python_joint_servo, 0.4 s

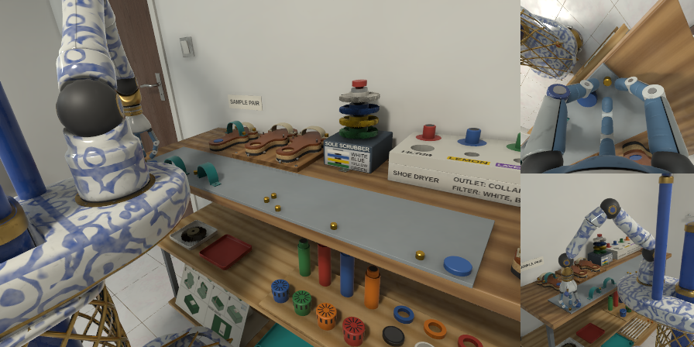R joints -57 39 -1 104 1 37 41, 317 383 35, 0 0 -100, 97 26 0, 28, tips 0 -22 146, 18 11 146, -19 11 146. Torso joints 541. Base. Camera -159 -640 370, 66 64 -40, 66 -74 -10
arm.servo_j([-0.987, 0.672, -0.010, 1.822, 0.014, 0.651, 0.709])
arm.gripper.move(0.028)
arm.move_thumb(0.000, -0.022, 0.146)
arm.move_index(0.018, 0.011, 0.146)
arm.move_middle(-0.019, 0.011, 0.146)
torso.move(0.541)
base.move(0.000, 0.000, 0.000)

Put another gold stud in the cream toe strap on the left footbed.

arm.servo_j([-0.986, 0.698, -0.009, 1.822, 0.014, 0.625, 0.709])
arm.move_index(0.019, 0.011, 0.146)
